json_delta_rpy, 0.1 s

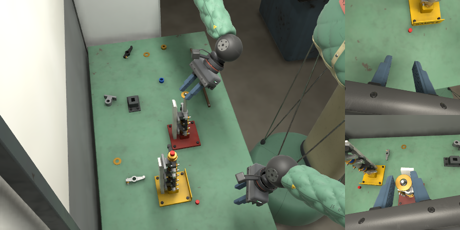R 658 -4 1042, 69 18 -70, 25 -97 0, 31. L 564 349 940, 39 -15 -91, -35 -94 0, 40. Base. Camera 856 728 1981, -12 -56 -82, -98 20 0

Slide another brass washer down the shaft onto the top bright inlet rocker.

{"right": {"position": {"x": -0.2, "y": 0.1, "z": -6.9}, "grip": 0.22}}
